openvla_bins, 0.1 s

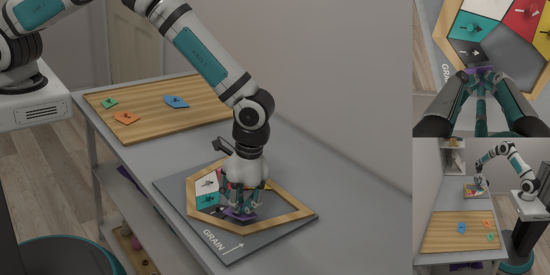R 81 159 886, -6 86 51, 97 18 -18, 6, tips 0 -11 146, 10 -3 146, 6 9 146, -6 9 146, -10 -3 146. Base. Camera 641, 6 -86 -51

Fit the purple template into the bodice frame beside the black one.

128 128 128 128 128 128 19 128 128 128 128 128 128 128 128 128 128 128 128 128 128 128 128 128 128
